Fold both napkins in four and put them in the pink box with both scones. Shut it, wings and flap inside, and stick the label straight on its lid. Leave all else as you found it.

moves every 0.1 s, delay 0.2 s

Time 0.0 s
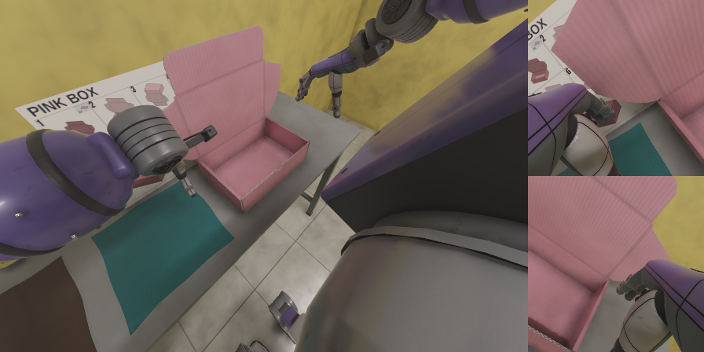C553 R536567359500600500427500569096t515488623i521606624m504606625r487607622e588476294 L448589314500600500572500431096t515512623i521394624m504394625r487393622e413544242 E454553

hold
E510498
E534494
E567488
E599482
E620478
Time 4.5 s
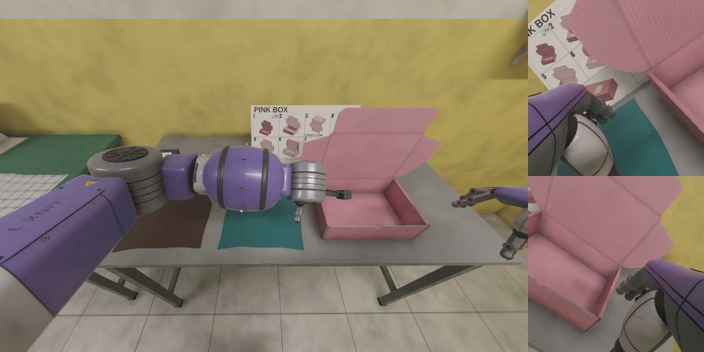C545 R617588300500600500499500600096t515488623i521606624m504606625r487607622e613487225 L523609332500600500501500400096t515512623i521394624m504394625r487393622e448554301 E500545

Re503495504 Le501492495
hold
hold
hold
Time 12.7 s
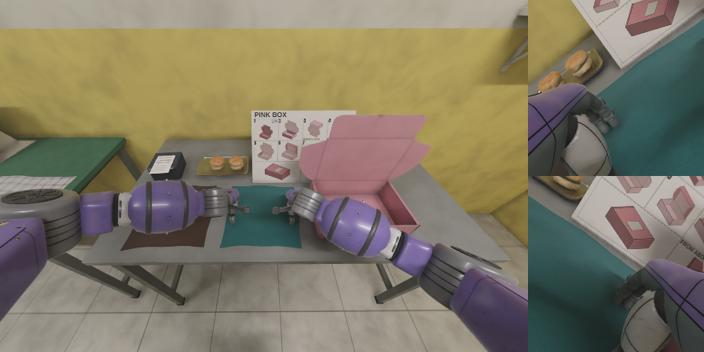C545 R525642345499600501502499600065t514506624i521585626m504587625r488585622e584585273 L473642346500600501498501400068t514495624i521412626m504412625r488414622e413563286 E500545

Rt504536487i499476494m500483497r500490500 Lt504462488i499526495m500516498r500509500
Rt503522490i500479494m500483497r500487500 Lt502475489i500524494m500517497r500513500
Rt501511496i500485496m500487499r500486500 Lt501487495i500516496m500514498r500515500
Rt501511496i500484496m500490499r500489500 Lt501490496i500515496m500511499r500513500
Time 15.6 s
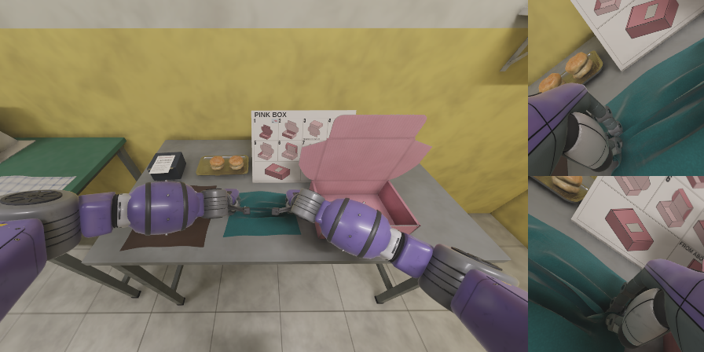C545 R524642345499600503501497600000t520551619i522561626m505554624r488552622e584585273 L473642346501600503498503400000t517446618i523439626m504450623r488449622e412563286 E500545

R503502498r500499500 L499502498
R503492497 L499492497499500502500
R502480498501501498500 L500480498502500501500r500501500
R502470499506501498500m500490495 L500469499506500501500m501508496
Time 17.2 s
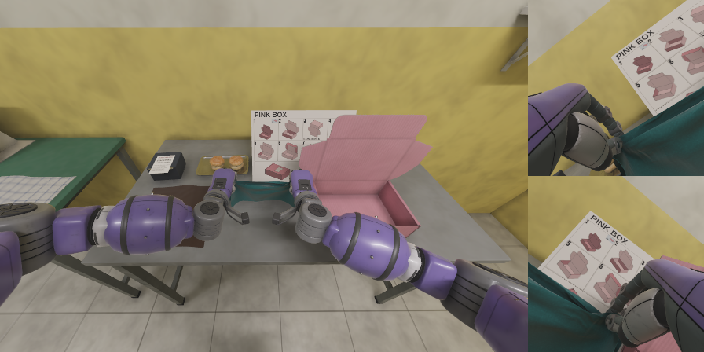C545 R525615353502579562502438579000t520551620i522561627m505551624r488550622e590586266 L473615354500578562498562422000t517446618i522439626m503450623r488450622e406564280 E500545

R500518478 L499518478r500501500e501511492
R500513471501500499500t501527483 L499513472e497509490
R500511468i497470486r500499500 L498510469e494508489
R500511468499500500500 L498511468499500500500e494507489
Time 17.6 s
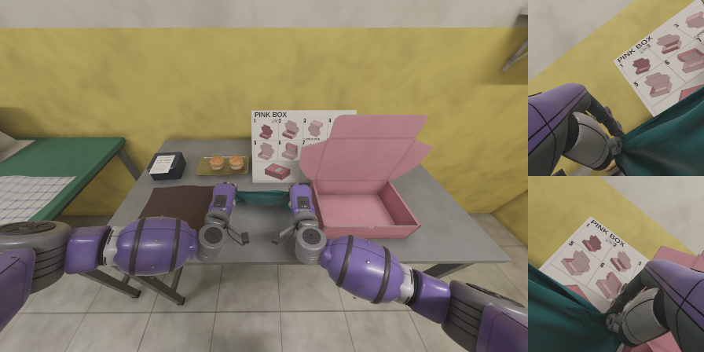C545 R525623347502572569501431572000t520551620i522561627m503549623r488549622e589591259 L473622348501572570498570428000t517446618i523439627m503450624r488451622e408571276 E500545

R500514471497500500500 L499514470497500500500
R500517474496500500500 L499518473496499500500
R500521476495500500500 L499521476495499500500
R500524478494501500500e501503491 L499523478494500500500
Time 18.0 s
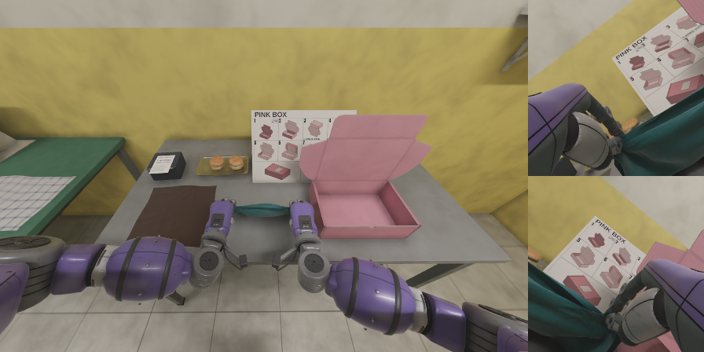C545 R525627334502574568501432574000t520552620i523561627m503547623r488548622e591593252 L473627335501574568498568426000t517446618i523439627m503450624r488451622e405574271 E500545

R500522482493501500500t500521487i497474488m501497497r500502500 L499521482493500500500t503483489i497526489m501506496r500498500
R500518487493500501500t497502497i497487494m501506500r500508500 L499518486493500500500t500501500i498513495m501496500r500492500
R500511491494500500500t496482504i499501498m500515502r499519502 L499512491494500500500t499521505i498499498m501486501r500485500e500499500
R501506494496500500500t496475505i501505499m500518503r500514500 L499506495496500500500t498527506i498495499m501485502
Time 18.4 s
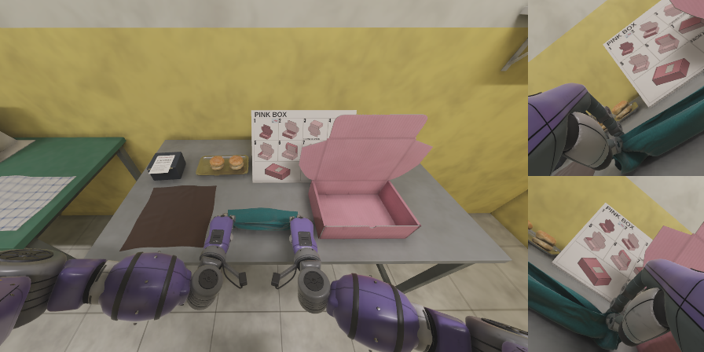C545 R525637325502579561501439579000t519552620i520562627m504548623r488549622e591594248 L473636326501579561498561421000t517446618i523439627m503450623r488450622e405578268 E500545

R500501496497500500500t495473505i501506499m500517502r500508499 L499501497497500500500t498532507i498495499m501483502r500491500
R500500497t498486502m500508501r500504499 L500500497t499516503i500495500m500492501r500494500
R500499498499500500500t500496500i500501500m500502500 L500498498499500500500t500504501m500498500
R500499498499500500500r500503500 L500499497499500500500t500498500i500501500
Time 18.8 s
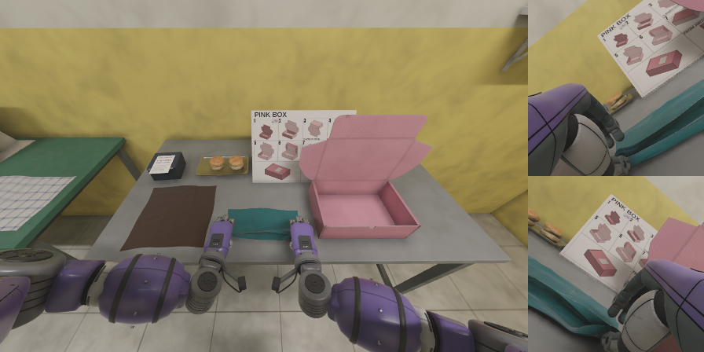C545 R525639323502583556501444583025t515527624i521566625m504567625r487564622e592594246 L472639323501583556498556417025t515473624i521434625m504433625r488436622e405578267 E500545

R499498496498500500500t500499500i500502500m500501500r500504500 L500498496499500500500t500500499i500498500m500499500r500497500
R499498494 L500498494498500500500
R500496490498500500500i500502500r500502500 L500497490498500500500t500502500
R500494486497500500500i500501500 L500495486497500500500
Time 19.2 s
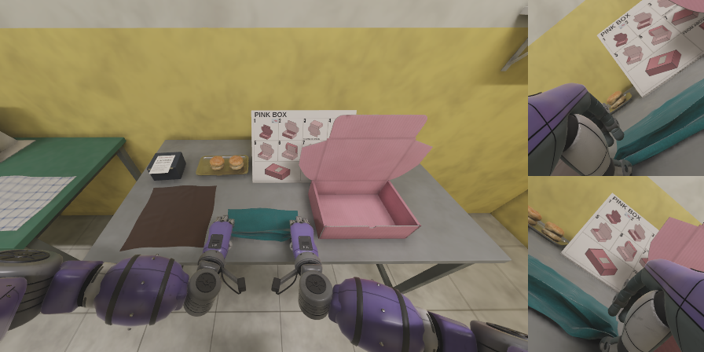C545 R525638321502584555501445584028t515525624i521568625m504568625r487569622e592594246 L472638322501584555498555417027t515474624i521432625m504432625r488432622e404577267 E500545

R499489485495500500500t500494500i500506500m500506500r500506500 L500489486495500501500t500506500i500494500m500494500r500494500
R499482488492500501500t500489500i500512500m500512500r500511500 L500481489492500501500t500511500i500488500m500489500r500488500
R500472494488500501500t500484500i500516500m500516500r500516500e507491511 L500472494488500500500t500516500i500484500m500484500r500484500e489480507
R500465500484500500500t500485500i500515500m500515500r500514500e505489521 L500465499484500500500t500515500i500485500m500485500r500485500e489473512
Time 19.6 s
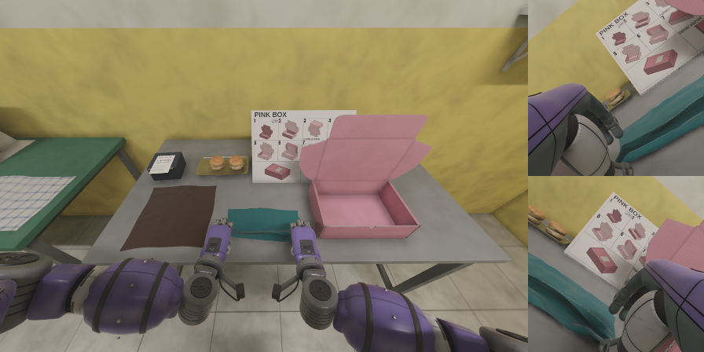C545 R525635315502587550501450587036t515521624i521572625m504572625r487573622e594593244 L472635316500587550498550413035t515478624i521428625m504428625r488427622e402576266 E500545

R499470501487500500500i500509500e502492519 L501470501487500500500
R499485501493500500500 L501485501493500500500t500505500
R500498500
L500499500
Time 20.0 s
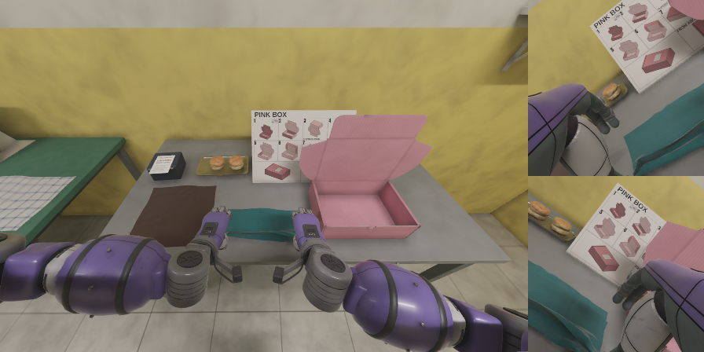C545 R525623314501594533502467594069t515505624i521589625m504589625r487589622e596589250 L472623315500594533498533406068t515494624i521411625m504411625r487411622e398567269 E500545

R500500500
Le499506494
Le498514485
Le498520478
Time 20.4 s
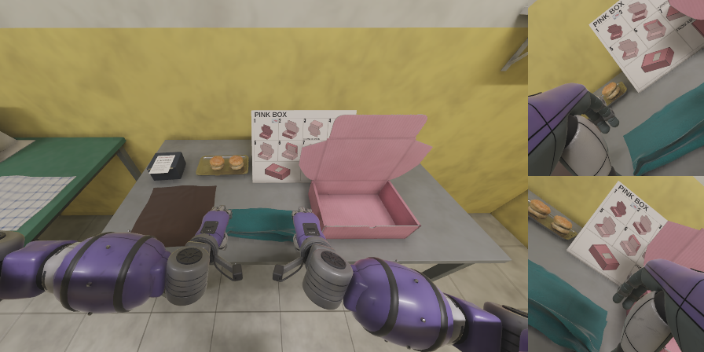C545 R525623314501595532502468595070t515504624i521589625m504590625r487589622e596589251 L472622315500595532498532405070t515496624i521411625m504411625r487410622e398567269 E500545

Le500521476
Le501522476
Le503521476
Le505522475
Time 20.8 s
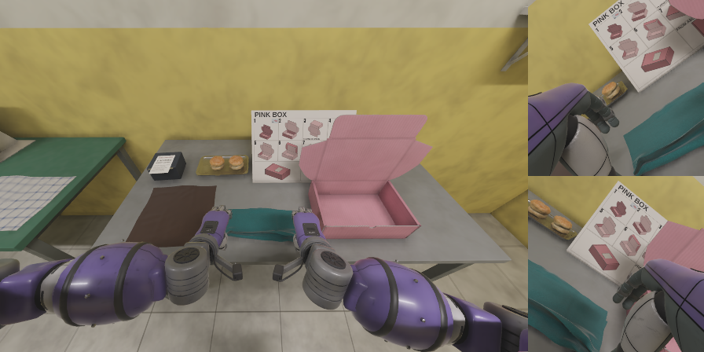C545 R525623314501595533502467595070t515504624i521589625m504590625r487589622e596589251 L472622315500595532498532405070t515496624i521411625m504411625r487410622e398574262 E500545

Le507521475
Le508521474
Le511521473
L501500500e513521473
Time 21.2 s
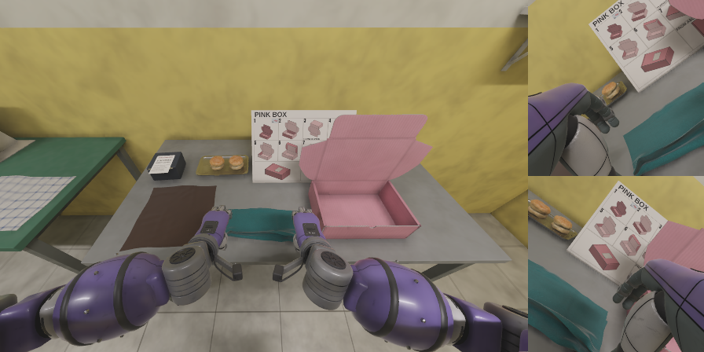C545 R525623314501595532502468595070t515504624i521589625m504590625r487589622e596589251 L472622315500595532498532405070t515496624i521411625m504411625r487410622e399583251 E500545

Le515520473
R500500502499498499500 L500500500500502501500e513516476
R500501507498491499500 L500501502498509502500e499502492
R499501513496485498500 L502502504496515502500
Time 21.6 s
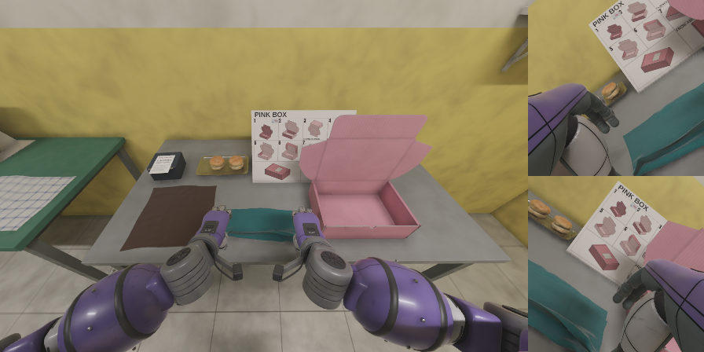C545 R525623314501595532502468595070t515504624i521589625m504590625r487589622e596589251 L472622315500595532498532405070t515496624i521411625m504411625r487410622e405592240 E500545

R499501516495483498500 L502501506496518503500
R499501516495484498500 L502501505495518503500
R499501515495483498500 L502501504495518502500
R499501514495483498500 L501501504495517502500
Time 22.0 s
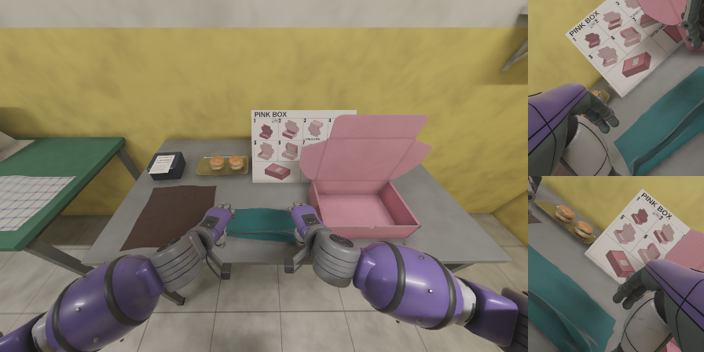C545 R524623319498596527481474595070t515504624i521589625m504590625r487589622e600584255 L473623316502596527476527407070t515496624i521411625m504411625r488410622e402589240 E500545

R499501515495483498500 L501501504495517503500
R499502515494483498500 L502501504495517503500
R499502515494483497500 L502501505495518502500
R499501515495484498500 L502501505494517502500
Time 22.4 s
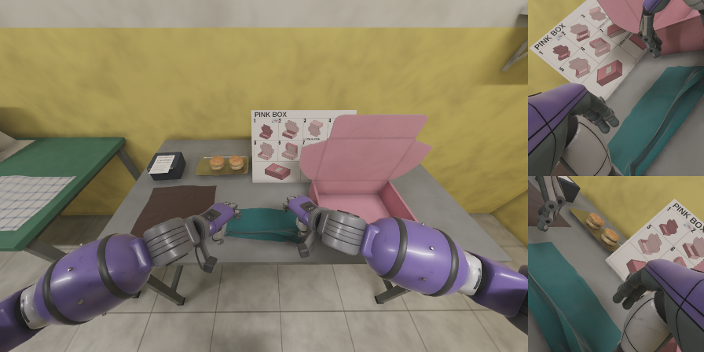C545 R523624325496598518457482588070t515504624i521589625m504590625r487589622e604576260 L474624318504598519452518414070t515496624i521411625m504411625r488410622e396581247 E500545

R498501515495483498500e499480520 L502501505494518503500
R498501515495483498500 L502501504495518503500
R498501515495483498500 L502501504495517502500
R498502514494484498500 L502502504495517502500
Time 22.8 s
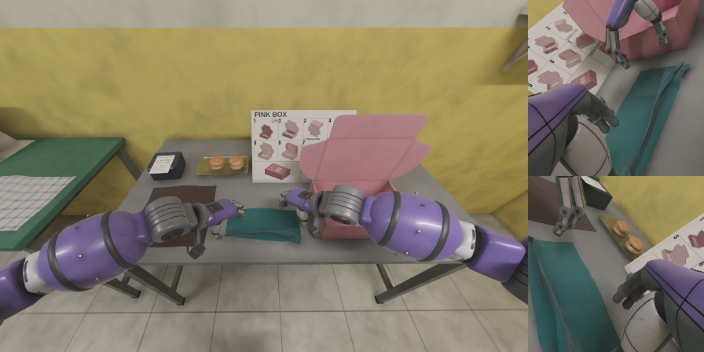C545 R523625331497599510436490576070t515504624i521589625m504590625r487589622e604569268 L475624320504599510430509429070t515496624i521411625m504411625r488410622e394575255 E500545

R498501515495483498500 L503501505495518502500
R496502514495483498500 L505502504495518502500
R493504512496482498500 L509504503496518502500
R488505509498482499500 L512505503498518501500e514499519
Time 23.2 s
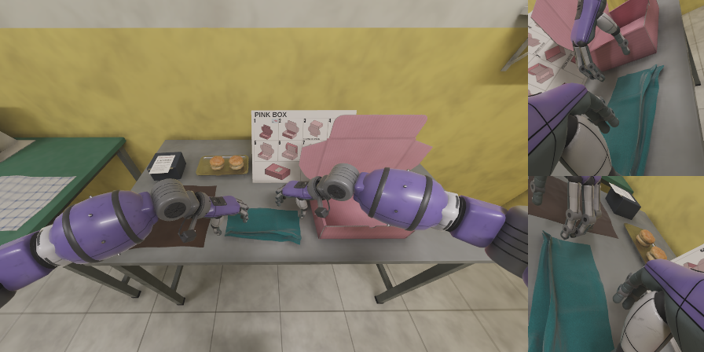C545 R522626338498600502419498558070t515504624i521589625m504590625r487589622e601562277 L476625321502600502414502449070t515496624i521411625m504411625r488410622e395570262 E500545

R484506506499481500500 L516506503499518500500e516501519
R482507505500481500500 L518507503500519500500
R481508504500482500500 L520508502500519500500
R480508504500483500500 L520508502500517500500
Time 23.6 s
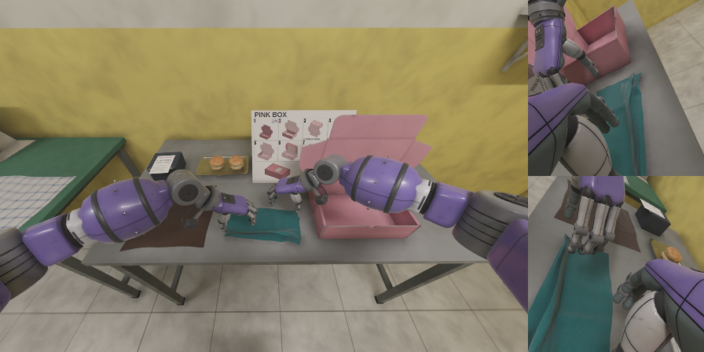C545 R517628341500600498406500535070t515504624i521589625m504590625r487589622e592562284 L481627322500600498404500473070t515496624i521411625m504411625r488410622e401570270 E500545

R478509503500484500500 L522509501500515500500
R476511503500487500500 L524511501500512500500
R473512502500491500500 L527512500500509500500
R475512501500495500500e475504508 L525512499500505500500
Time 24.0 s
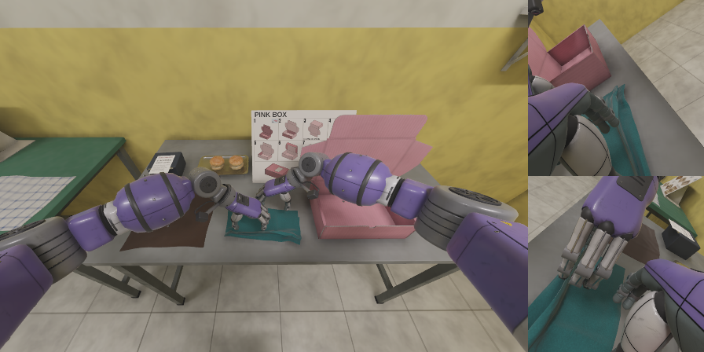C545 R508631343500600498401500511070t515504624i521589625m504590625r487589622e581565290 L490631323500600498400500498070t515496624i521411625m504411625r488410622e410573277 E500545

R486507501 L514506499
L504502500
hold
R500500499
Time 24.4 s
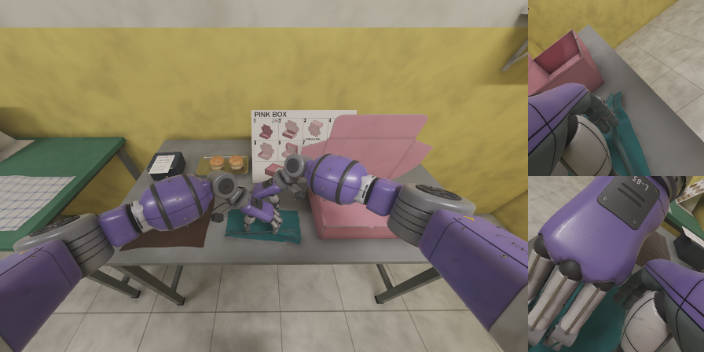C545 R500635343500600498400500505070t515504624i521589625m504590625r487589622e571567293 L498635323500600498400500504070t515496624i521411625m504411625r488410622e419575281 E500545

hold
R500502500 L500502500
R500508500501500501500 L500508499
R499513500 L500515499
